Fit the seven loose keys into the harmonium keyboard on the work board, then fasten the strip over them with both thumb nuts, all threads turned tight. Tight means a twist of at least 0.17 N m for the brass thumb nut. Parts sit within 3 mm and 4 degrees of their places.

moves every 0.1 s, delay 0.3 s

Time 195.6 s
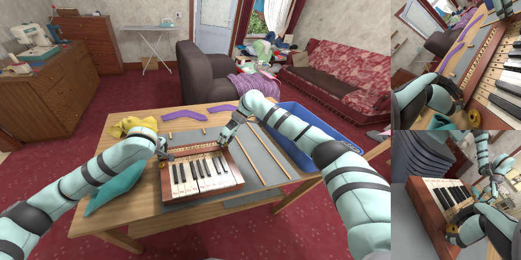C543 R538615350501600500409501459017t513525604i520554605m505555605e595573303 L473615334499600499483499402008t513469603i520447605m506449604e413593271 E488533

R499499499501558501500m499486494 L500499500500554499500
R499498499501557501500t502523491i498491497m499487495 L500498501499554498500t500501500
R499498499500556501500t502522491m500488495e498502501 L500498500499554499500
R499499499500557501500t502520492i498492498 L501498499500554499500
R499499499501558500500t502519493i499493498m500489496 L501498499500554499500
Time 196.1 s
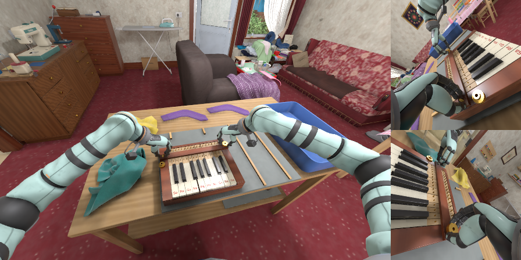C543 R538615351502600500422501563015t513526604i520553604m505555605e613570291 L473615335499600500407499463015t513474605i520447606m506446605e407588271 E488533

R499498500501558500500t501517494m500490496 L501498498499554500500
R500498500500558500500t501516494i499493498 L501498498500553501500
R500498500500554499500t501515494i499494498m499491496 L501498499500550501500
R500498500501533498500t501515495m499491497 L501497499500531501500
R500497499501511498500t501516495 L501497498500511501500
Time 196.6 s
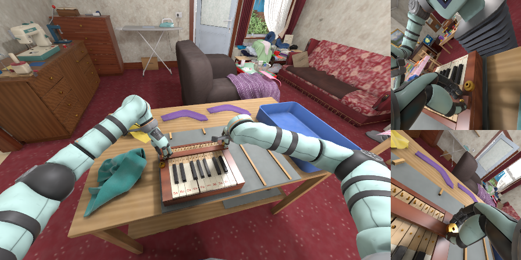C543 R538615351499600499520501598016t513525604i520554604m506555605e605574297 L473615335501600500420501560015t513475605i520447606m506446605e425577284 E488533

Rt502522492i499493498m500490496
R500498499499500499500 L499498497
R500498499t502524491i498490497m500487495
Rt502518494i499493498m499490496 Lt500502500i500498499m500498500
Rt500506498i500498499m500497499 Lt500508500i500492499m500493500
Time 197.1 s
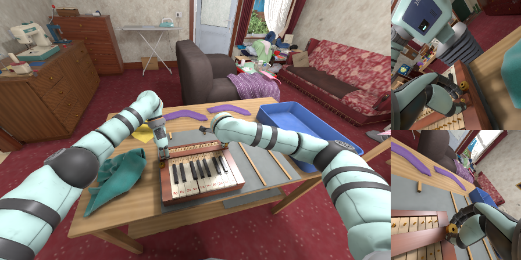C543 R538615351500600501557500582016t512525604i520553604m505554605e595573304 L474615335501600499448501586015t513475605i520447606m506446605e439569289 E488533

R500498498500499500500t500499500i500501500m500501500 L499499497500498500500m500493500
R500498498500496500500t500499500i500502500m500502500 L499499497501496500500
R500498498500493500500t500499500i500502500m500502500 L499498498501494500500
R500498498500485499500t500498500i500502500m500502500 L499497498500486500500
R500498498500475499500t500496500i500504500m500504500 L499498498500475500500
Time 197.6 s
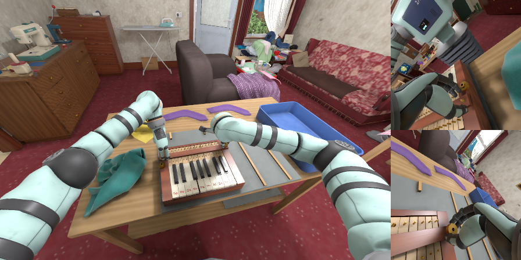C543 R538615351500600500556500583019t513523604i520554604m506555605e595573304 L474615335500600499447501585028t512481605i520440605m506440605e439569289 E488533

R500499498499462500500i500503500 L499499498500463500500
R499499498499451500500m500503500 L498499498500453500500
R499498498500445500500t500498500i500502500 L498498499500448499500
R500498498500444501500i500502501 L498498499500448499500e465524474
R501498499500445501500 L499499499500448499500
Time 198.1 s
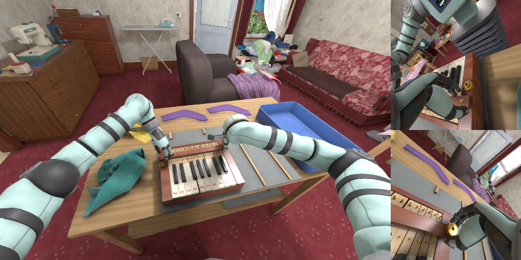C543 R538615350501600499511501599027t513519604i520558604m505560605e602575298 L474615335499600500414499551031t512482605i520439605m506439605e427575285 E488533

R501498500500445501500 L499499499501448499500
R501498500500445501500i500501500 L499499498501448499500
R500498500499445502500 L499499498501448499500e490508488
R499498500499445501500 L500498499501448500500
R499497500499444501500 L500498499500448500500
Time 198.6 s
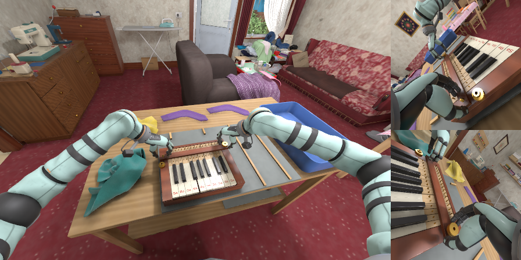C543 R538615350502600500419502558030t513518604i520560605m505561605e613570291 L473615335499600500410499456031t512482605i520439605m506439605e408586273 E488533

R499497499499444501500 L500499498500448500500e518508507
R499498499499444500500 L500499498501448500500
R499498499500444500500 L500498498501448501500
R498497499500448500500 L500498498500451501500
R498497499500468499500 L501498499500470501500
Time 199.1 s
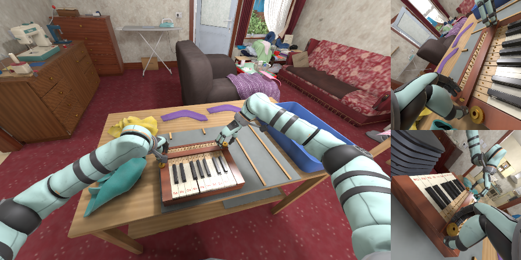C543 R539615351500600500409500459031t513518604i520561605m505561605e600573300 L473615334501600499488499401031t512482605i520439605m506439605e408589271 E488533

L501498499501490502500
R499497498500498499500 L500498498
hold
hold
hold
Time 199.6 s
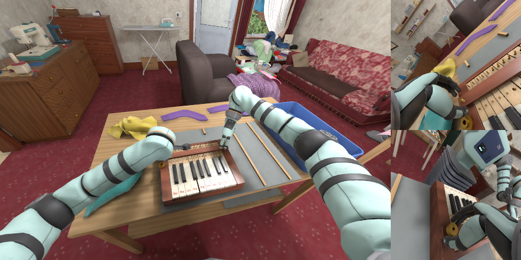C543 R538615351499600500448500414031t513518604i520561605m505561605e584569309 L473615334500600501543501410031t512482605i520439605m506439605e423594275 E488533

hold
hold
R500498498 L500498499
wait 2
Rt500502500i500497500m500497500 L499499499t500496500i500502500m500503500
R500498498500501500500t500504500i500495500m500495500 L499499499500501500500t500494500i500504500m500505500
R500498498500502500500i500495500m500495500 L499498499500502500500
R500498498500504500500t500503500i500495500m500495500 L499498499500504500500t500495500i500504501m500505500
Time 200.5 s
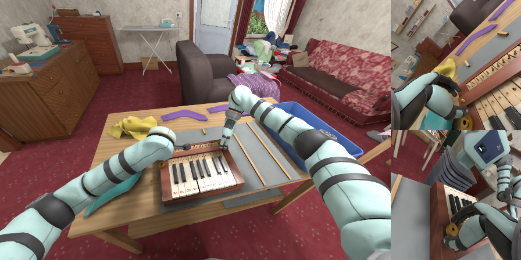C543 R538615351500600500449500414031t513518604i520561605m505561605e584569310 L473615335500600501543501410031t512482605i520439605m506439605e423593275 E488533

R499498498500508500500t500503500i500496500 L499498498500508500500i500504500
R499498499500515500500m500500499 L500498498500514500500i500504500
R500499498500532500500t500503501m500501500 L499499499499530499500t501493498i499503499m500504499
R500499498500548500500t501509498i499495499m500493498 L499499499499546499500t500499500i500501500m500501500
R500499498501556500500t502520493i498489497m499487496 L499498499500553499500t500501500
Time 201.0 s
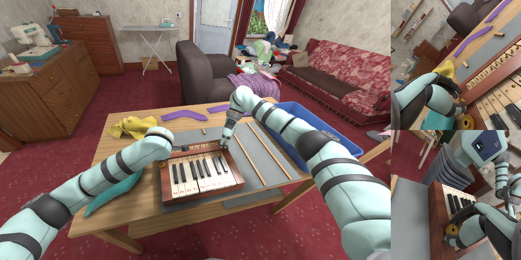C543 R538615350500600500443500418021t513522604i520555605m506555606e586570309 L473615335499600500537501407018t513476605i520444605m506445605e421593275 E488533

R500498499501558500500t503526489i498486495m499484493 L499498499500553499500
R500498499501558501500t503521492i498489496m499487494 L499498500500553499500
R500498499501558501500t502516495i498491497m500489496 L499498500500554499500
R500498499500557501500t502513496i498493498m500491497e519492485 L499498500500554498500e506495507
R500499498500557501500t501510497i498494498m500493498 L500497500500554498500
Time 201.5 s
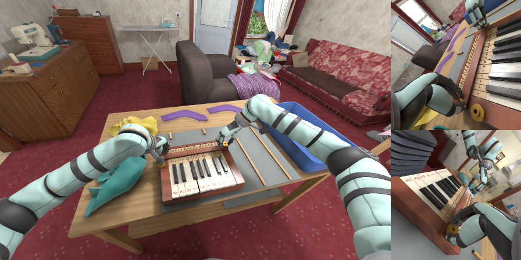C543 R538615350502600500400502491016t512525604i521552605m505555605e605573297 L473615335499600499458499409015t513474604i520446605m506447605e406588270 E488533

R500499498501557501500t501507498i498496499m500494498 L501498500500553499500
R500498499501558501500t500504499i499497499m500495498 L501498499499553499500
R500498499501558500500t500503499 L502498498499554500500
R500499499501558499500t500506498i499495498m500493497 L502498499500554500500
R500499499501558499500t500508497i498494498m500492497 L501498498500554500500
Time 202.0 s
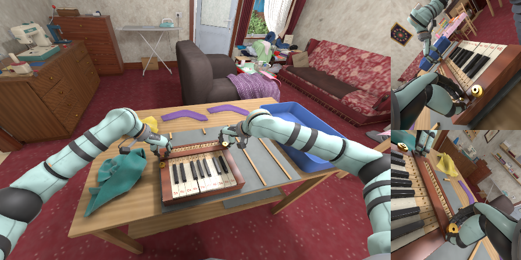C543 R538615350501600499446501584017t513525604i520553605m505556606e613569291 L473615335500600500401500488015t513475604i520446605m506447605e410583275 E488533

R500498499501554499500t501512497i498492498m499491497 L501498497500550501500
R500497498501533499500t501517495i498490497m499489496 L501497498500531501500
R500497498501512499500t501521492i498489496m499488495 L500497498500511501500
R500497498500502499500t501520493i498490496m500490496
Rt500517494i498491497m500491496 L499498497501500501500
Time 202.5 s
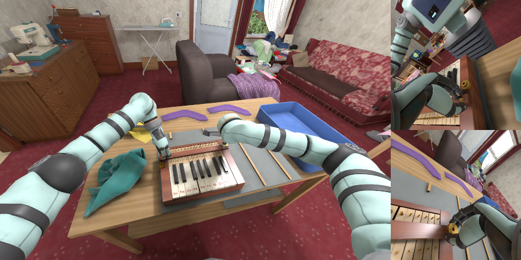C543 R538615350499600499548501588017t513524604i520553605m506555605e597573302 L474616335501600499437501577015t513475604i520446605m506447605e434571288 E488533

Rt500515495i498492497m500492497
hold
Rt500513496i499493498m500493497
Rt499512496
L500498496
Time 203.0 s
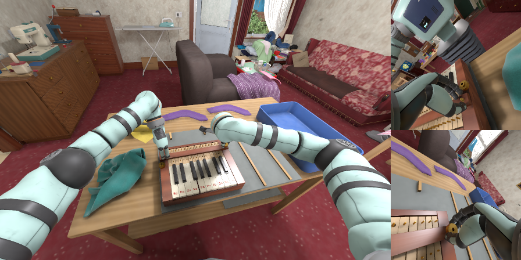C543 R538615350500600500557500582017t514524604i520553605m505554605e595572304 L474615335500600500445500583015t513475604i520446605m506447605e437569289 E488533

hold
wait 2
R499497498t499506499i499497499m500496499 L500497497t500506500i500494500m500493500
R499497498500499499500t500501500i500501500m500499500 L500497497500499500500t500508500i500493500m500492500
R499497497500497500500t500499500m500501500 L499498497500497500500m500493500
R499497497500493500500t500499500i500501500m500501500 L499498497500493500500
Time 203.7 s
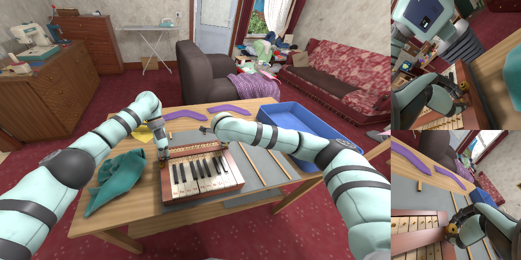C543 R538615350500600500557500582017t513524604i521553605m505554605e595572304 L474615335500600500445500583016t513475604i520446605m506447605e437570289 E488533

R499498498500485500500t500498500i500501500m500502500 L499498498500485500500
R499498498500475500500t500497500i500502500m500502499 L498498498500475500500
R499499498500462500500t500495500i500506500m500505499 L498498498500463500500
R500499498500451500500 L498499499500453500500
R501498499500446500500t499497500i499504500 L498499499501449499500
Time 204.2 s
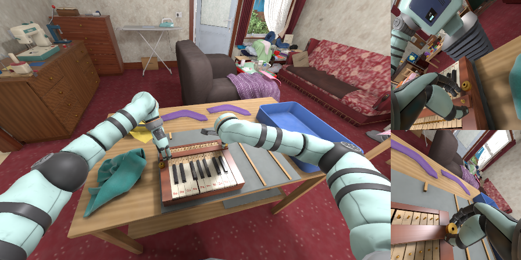C543 R538615350500600500541500591022t514522604i521556605m505557606e597573302 L474615335500600499431500572031t513482604i520439605m506439605e433571288 E488533

R501498499500444500500i499501500m501501500 L499498499501448499500
R501498499500444501500 L499499499500447499500
R501498500500445501500 L498499499500448499500e476512479
R501498500500445501500 L499499498501448499500
R500498500500445501500 L500499498501448499500
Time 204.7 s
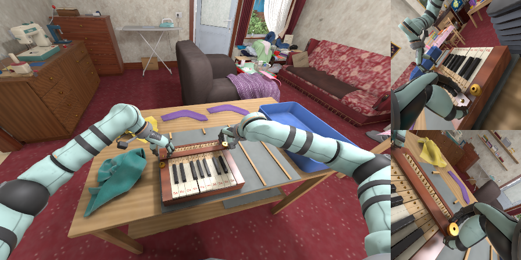C543 R538615350502600499449502586031t513518604i520561605m505561605e612571292 L473615335499600500401499490031t513483604i520439605m506439605e412581277 E488533

R500497500499445501500 L500499498501449500500e500506497
R499498499498445501500 L499499499500448500500
R499498499499445501500 L500498499500448500500
R499498499499444500500 L500498499501448501500
R499497499500444499500 L500498498501448501500
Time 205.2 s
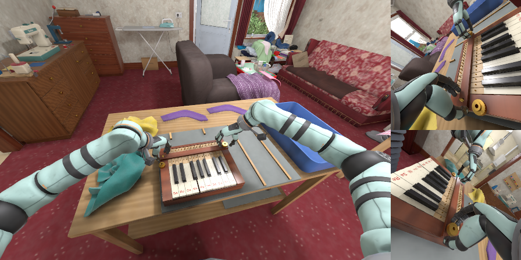C543 R539615351501600501400501499031t513517604i520561605m506561605e608571295 L473615335500600499454499411031t513483604i520439605m506439605e404585270 E488533

R499497499500448499500 L500498498501451501500
R499497499500468499500 L500498498500470502500
R499497499500489499500 L501498499500490502500
R500497498500498499500
L500498498
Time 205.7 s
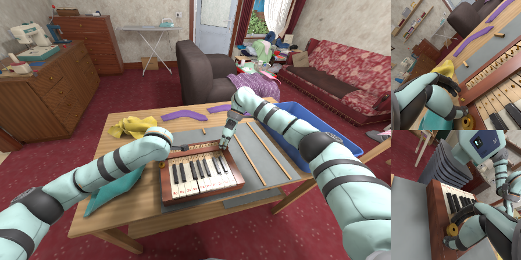C543 R539615350499600500445500416031t513517604i520561605m506561605e587570308 L473615334501600500544500410031t513483604i520439605m506439605e418589276 E488533

Rt500502500i500497500m500498500 Lt500497500i500502500m500503500
R498499499t500505500i500495500m500495500 L499498499t500495500i500505500m500505500
R498499499500501499500i500495500 L498498499500501500500t500495500m500505500
R499498498500502500500i500495500m500495500 L499498499500502500500t500496500i500505500m500505500
R499498498500504500500t500503500m500496500 L499498499500504500500t500496500i500504500
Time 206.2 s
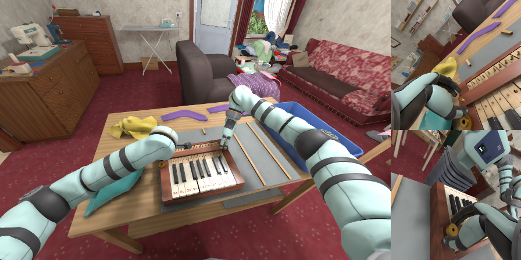C543 R539615351499600500449500414029t513518604i520560605m506561605e584569309 L473615335500600500547500412029t513481604i520440605m506440605e421589277 E488533

R500498498500508500500t500503500 L500498498500508500500t500494499i499503500m500503499
R500498499500515500500i500497499 L500499498500515500500t500499500i500501500m500501500
R500499498500532500500t502515496i499491497m499493497 L499499499500530500500t500495499i499503499m500503499
R499499498500548500500t503525490i498486495m499487494 L499498499500545499500t501487496i499508498m499507498
R500498498501556500500t504526489 L499498499500552499500t500501500i500499500m500499500
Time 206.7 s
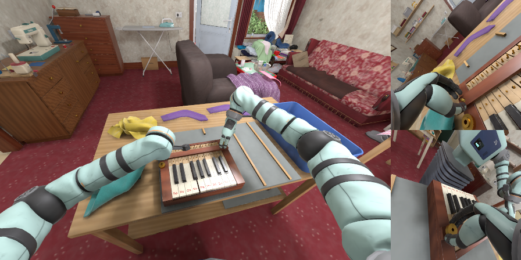C543 R538615350500600500440500420020t512522604i520555606m506556606e586569309 L473615335500600500538500407015t513474604i520447605m506447605e419589277 E488533

R500498498501558501500t504525490i497486495m500488495 L499498499500554499500
R499498498501558501500t504522492i497487496m500489496 L499498499500554499500
R499498498500558501500t504520493i498488496 L498498499500554499500i500498501m500499501e494495498
R500498498500557501500t504518494i498489497m499491497e519490485 L498498500500554499500t500501501
R499498498501557501500t504514496i498491498m499493498 L500499500499553498500
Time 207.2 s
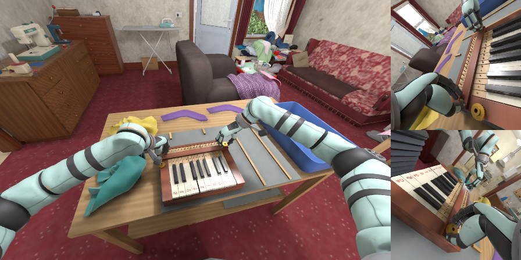C543 R538615350501600500400501502016t512525604i520553605m506554605e605572297 L473615335499600500452499412013t513473604i520447605m505447605e405585271 E488533

R499499498501557501500t504510497i498493498m500494498 L501498500499553499500
R499498498501558501500t503507498i498494498m500495498 L501497499500554499500
R499498498501558500500t503505499i499495499m500496499 L501498498500554499500
R499498498501558500500t502504499i499494498 L501498498499554500500
R499498498500558500500t502508498i498492498m500494498 L501497498499554500500
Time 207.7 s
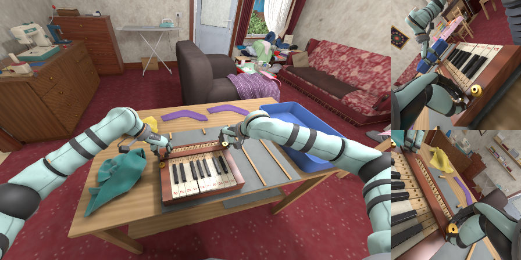C543 R538615350501600499455501589017t512525604i521554606m505555605e613568291 L473615335499600500400499494015t513475605i520446606m505447605e408582275 E488533

R499498499500554499500t502510497i498491497 L501497497500550500500
R499498499501533498500t501510497 L500498497501531501500
R498497498501511498500t501511497
Rt501512497 L500498497500502501500
Rm500494498
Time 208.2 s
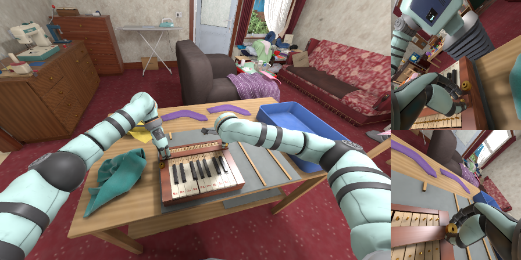C543 R538615350499600499553501585017t513524604i520554606m505554605e597572302 L474615335502600500438501578015t513474605i520446606m505447605e432571287 E488533

Rm500494497 L499498498
Ri498491497
Rt501509498i499493498m500495498 Lt500502500i500498500m500498500
Rt500503500i500498500m500498500 L499498498500499500500t500508500i500493500m500492500
R498498498500499500500t500499500i500501500m500501500 L499498499500498500500
R498498498500497500500t500499500i500501500m500501500 L499498499500497500500
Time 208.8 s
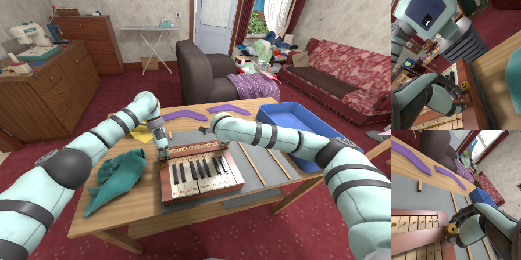C543 R538615350500600500557500582017t513524604i520554605m505554605e595571304 L474615335500600500441501581015t513474605i520446606m505447605e435570288 E488533

R499498498500494500500t500498500i499502500m500502500 L499498498500494500500
R499498499500485500500t500497500i500502500m500502500 L498499498500485500500
R499498498500475500500t500495500i499506500m500505500 L498499498500475500500
R499498498500462500500i500505499m500505499 L498498498501464500500
R500499498500451500500m500503499 L499498498501454500500
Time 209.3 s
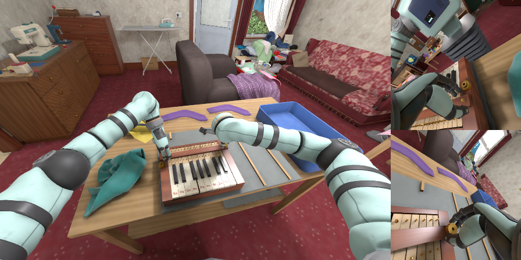C543 R538615350500600500550500587022t513523604i521557606m505557606e595571304 L474615335500600499434501575030t513482605i520439606m505439605e434570288 E488533

R501498498500445500500i500501500 L499499498500449500500
R501498498500444501500 L498499499500449499500
R501498499500445501500 L498499499501449499500
R501498500500445501500 L499499499501448499500
R501498501500445501500 L499499499500449499500e483506486
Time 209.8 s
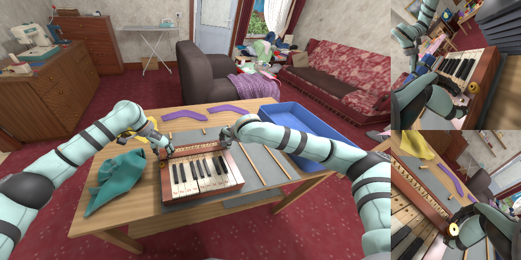C543 R538615350502600499469502595031t513518604i520562605m505561605e609571294 L473615335499600500400499506030t513482605i520439606m505439605e414579280 E488533

R501498501500445501500 L499499498500449499500
R500498500499445501500 L500498498501449499500
R499497499499445501500 L500498498501449500500
R499498499499444501500 L500498498501449500500e520506510
R499498499499444500500 L500498499501448501500
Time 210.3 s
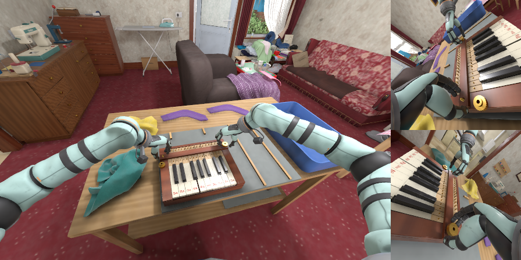C543 R539615350502600501402502520031t513518604i520561606m505561605e611569293 L473615335500600499439499421030t513482605i520439606m505439605e402582271 E488533

R499498499499445499500 L500499499500448501500
R499497499500448499500 L500498498500452501500
R499497499500467499500 L500498498501471502500
L501498498
R499497498500498499500 L500498498500499501500
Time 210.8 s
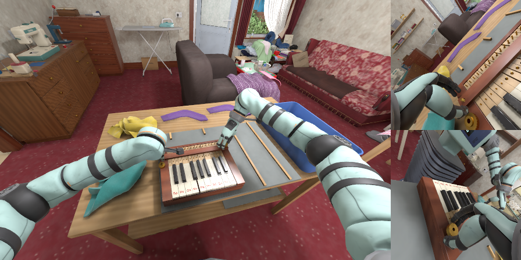C543 R538616350499600500433500426031t513518604i520561606m505561605e591571306 L473615335502600500532499405030t513482605i520439606m505439605e413584276 E488533

hold
Rt500503500i500496499m501498500 Lt500496500i500504500m500503500
R500499499500501500500t500505500i500494499m501496500 Lt500494500i500506500m500505500
Ri500494500 L500499498t500494500i500506500m500505500
R499498498500502500500t500504500m500496500 L500499498500502500500t500495500i500504500m500505500
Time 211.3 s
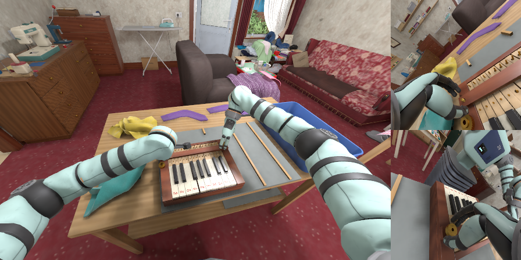C543 R538615351500600500449500414031t513518604i520561606m505561605e584569310 L473615335500600501547500412030t513482605i520439606m505439605e419585279 E488533

R499498498500504500500t500503500i500497500m500496500 L500498498500504500500t500492498i500505499m500504499
R500498499500508500500t500499500i500499500m500498501 L499498499500508500500t500499500i500501500m500502500
R500498499500515500500t501511497i499494498m500496499 L499499499500514500500m500501500
R499499498500532499500t502522492i498489496m499491496 L499499499500530500500t500502501
R499499497500548500500t503529488i497485495m499487494 L499498499500546500500
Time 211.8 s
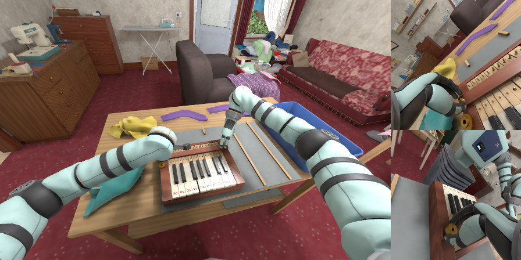C543 R538615351499600500445499417020t513523605i520555605m506556605e585569309 L473615334500600500543500410014t513473604i520447605m505446605e418585278 E488533

R499498497501556500500t504527489i498486495m499490495 L499497499500553499500
R499498498501558500500t505527489i498486496m500489496 L499498498500554499500
R499498498501558501500t506526489m500490496 L498498499500554499500
R499498498501557501500t506523491i498488496m500491497 L498498501500553499500
R499499498501557501500t506519493i498490496m499493497 L499498501500553499500
